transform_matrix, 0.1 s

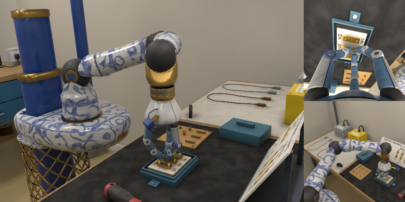R 540 -155 46, 0 0 -100, -95 32 0, 12, tips 0 -14 147, 12 7 146, -12 7 146. Base. Camera 900 -714 402, -55 78 -31, 83 56 -5
matrix: -0.319 -0.948 0.003 0.540 -0.948 0.319 -0.001 -0.155 0.000 -0.003 -1.000 0.046; gripper: 0.012; thumb: 0.000 -0.014 0.147; index: 0.012 0.007 0.146; middle: -0.012 0.007 0.146
base: 0.000 0.000 0.000

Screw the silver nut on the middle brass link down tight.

matrix: 0.120 -0.993 -0.003 0.540 -0.993 -0.120 -0.006 -0.155 0.005 0.004 -1.000 0.047; gripper: 0.017; thumb: 0.000 -0.016 0.147; index: 0.014 0.008 0.146; middle: -0.014 0.008 0.146
